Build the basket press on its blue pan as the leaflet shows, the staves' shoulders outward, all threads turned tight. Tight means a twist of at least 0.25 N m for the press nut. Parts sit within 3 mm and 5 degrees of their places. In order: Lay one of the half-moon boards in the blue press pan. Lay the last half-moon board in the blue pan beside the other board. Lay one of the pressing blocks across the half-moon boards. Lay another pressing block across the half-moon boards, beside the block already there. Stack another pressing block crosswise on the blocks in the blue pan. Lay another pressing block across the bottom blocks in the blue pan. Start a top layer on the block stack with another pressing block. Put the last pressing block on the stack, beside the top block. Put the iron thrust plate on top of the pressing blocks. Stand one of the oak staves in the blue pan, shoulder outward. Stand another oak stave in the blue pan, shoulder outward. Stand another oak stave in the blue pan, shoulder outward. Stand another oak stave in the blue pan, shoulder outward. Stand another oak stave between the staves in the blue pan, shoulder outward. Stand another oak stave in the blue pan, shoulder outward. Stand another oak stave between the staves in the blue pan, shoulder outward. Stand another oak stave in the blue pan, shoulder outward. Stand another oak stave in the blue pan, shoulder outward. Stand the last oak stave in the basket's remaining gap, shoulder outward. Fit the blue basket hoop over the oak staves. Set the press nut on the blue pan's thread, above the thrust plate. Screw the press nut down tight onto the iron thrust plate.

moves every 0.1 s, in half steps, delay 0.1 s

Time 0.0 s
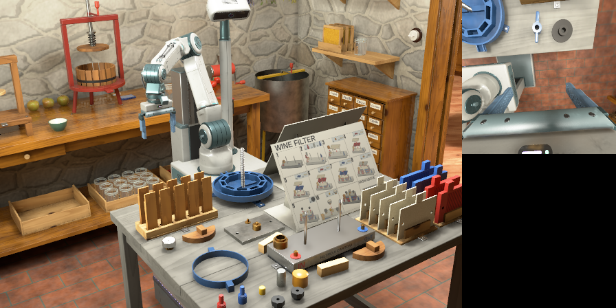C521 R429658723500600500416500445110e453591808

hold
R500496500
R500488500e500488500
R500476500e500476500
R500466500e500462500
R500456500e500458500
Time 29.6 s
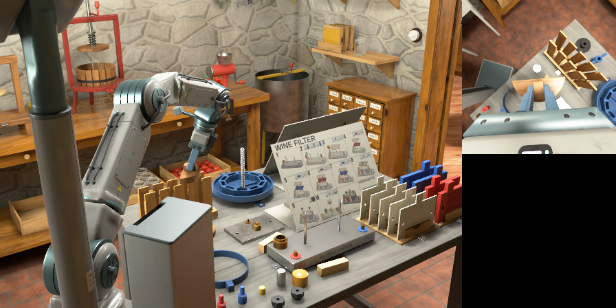C521 R465646615465594504510500599020e449572534

B582497458
B583496457
B584496456
B584496457
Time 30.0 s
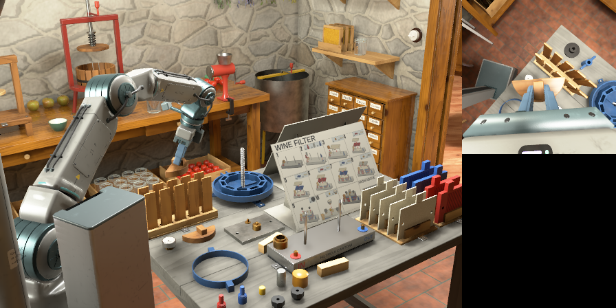C521 R455646627466594508522500598020e429572548

B583496459
B583496458
B583496458
B583497459
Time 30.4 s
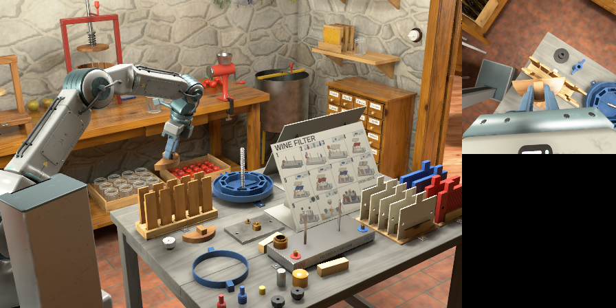C521 R447646640467594512534500594020e412572565

B582497459
B581497458
B580496457
B578497459
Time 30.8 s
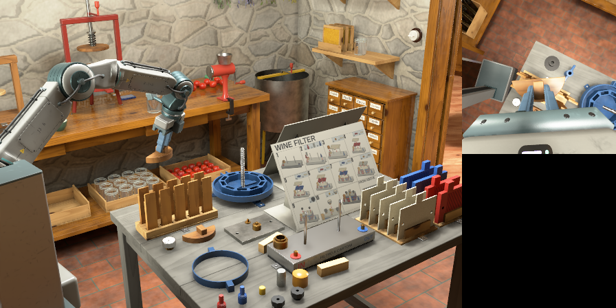C521 R440646654469594516545500590020e396572584

B577497461
B576497463
B574497462
B572497464
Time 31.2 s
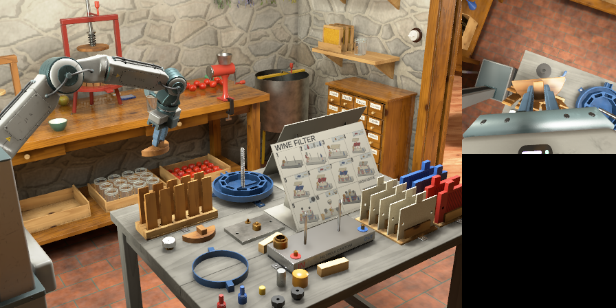C521 R435646668471594519554500584020e384572603

B570497465
B568497466
B565498468
B563498470
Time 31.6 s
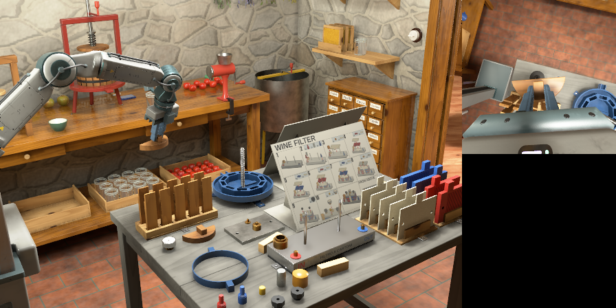C521 R433646681473594522563500578020e375572622

B560498471
B558498471
B554498474
B552499476
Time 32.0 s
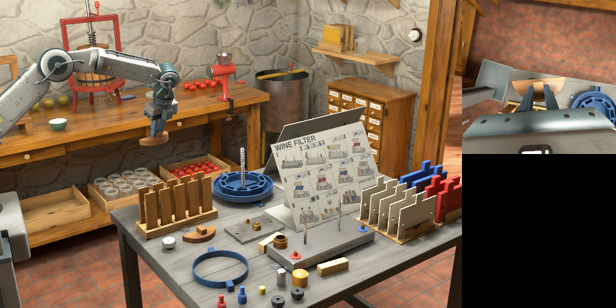C521 R431646692475594525569500572020e369572639

B548499478
B546499480
B542499479
B539499481
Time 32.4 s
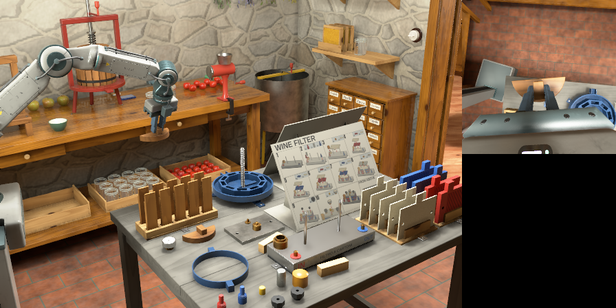C521 R431646701477594526574500567020e364572653

R498498502 B535499484
B532500486
B528500489
B524500490
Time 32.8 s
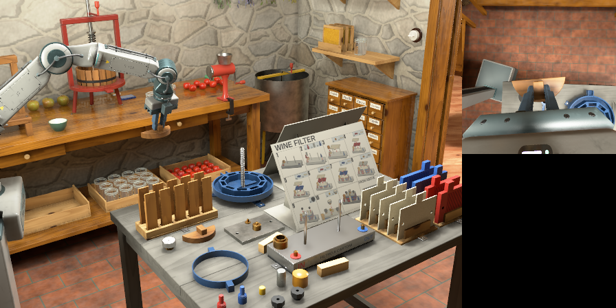C521 R431646708478594527577500563020e362572663

R500500498 B520500490
B517500491
B513500492
B509500494
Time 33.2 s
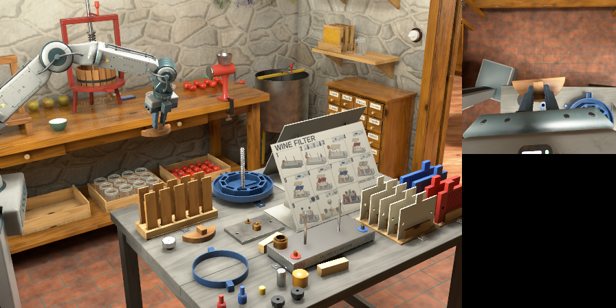C521 R430646713479594528579500562020e360572670

B505500496
B503500496
B505500492
B510500486
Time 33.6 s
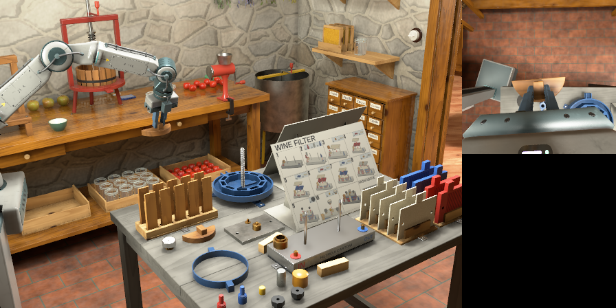C521 R430646713479594528579500561020e360572672

B516500478
R500500500 B522499472
B529499465
B535499458
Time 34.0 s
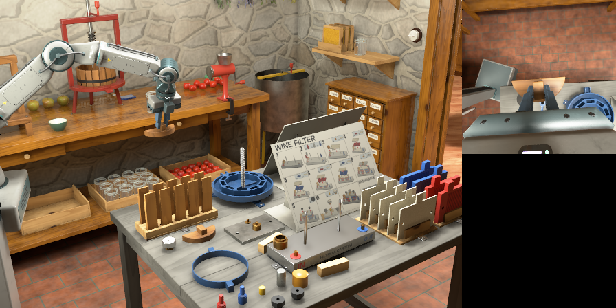C521 R435646710481594529583500555020e361572674

B540499453
B545498445
R502498498 B550497437
B554497431
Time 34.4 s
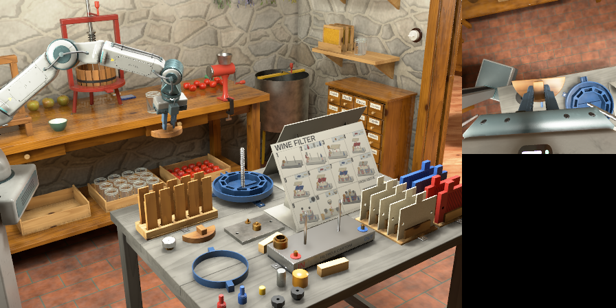C521 R441646707485594532590500543020e364572680

B558496427
R500500500 B562496423
B565495418
R500500500 B567495416
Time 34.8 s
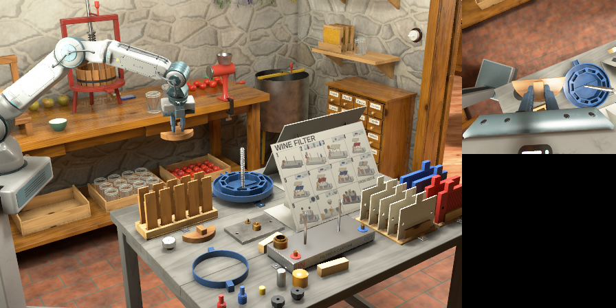C521 R451646698492594534597500524020e369572688

B569494412
B571494411
B573494409
R500500500 B573494410
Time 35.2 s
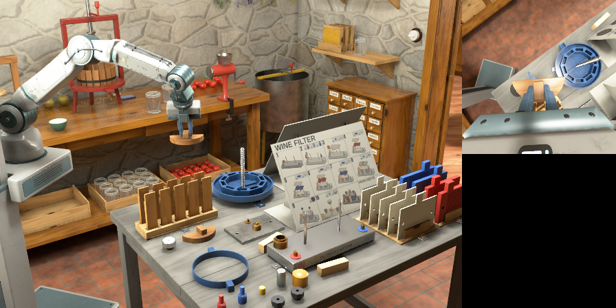C521 R459646686501594535600500499020e377572696

B573493409
B572493409
B571494412
B569494416
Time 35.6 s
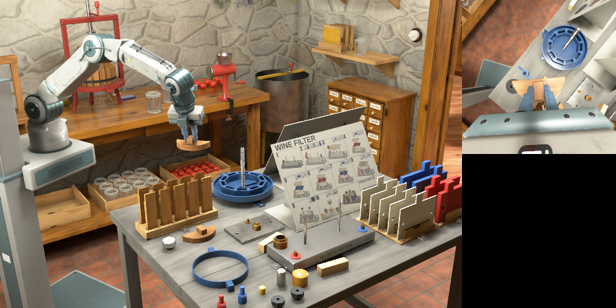C521 R464646671510594534596500474020e388572702

B567494418
B564494419
B561495425
B557495430
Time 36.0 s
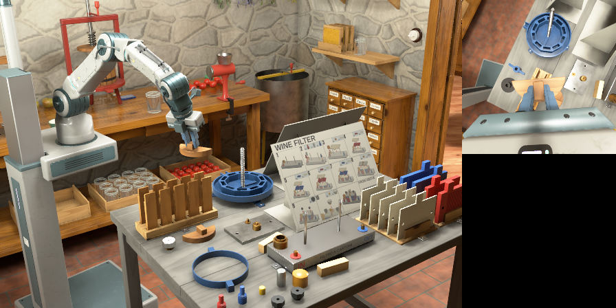C521 R466646657517594531588500452020e399572705

B553496436
R500500500 B548496441
B544497449
B538497455
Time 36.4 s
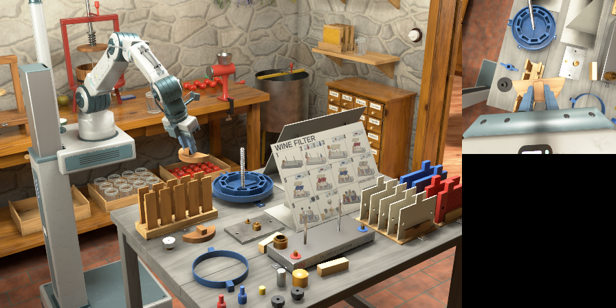C521 R465646646522594527577500437020e408572705

B533498464
R500498500 B527498472
R500498500 B521499481
B515499487
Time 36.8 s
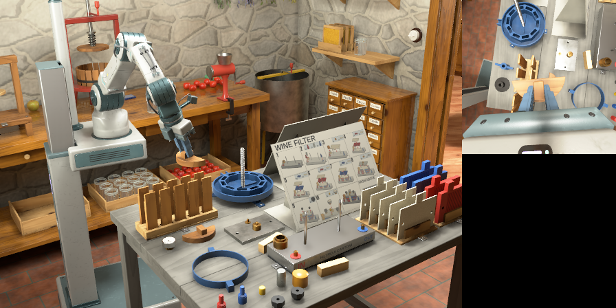C521 R463646639525594524570500428020e414572705

R502500502 B508499493
hold
hold
hold
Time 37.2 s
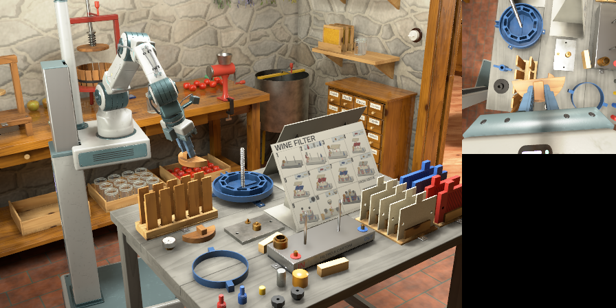C521 R465647639526594524569500427020e416572705

hold
hold
R514496527500518500500 B500500500
R531494556500536500500
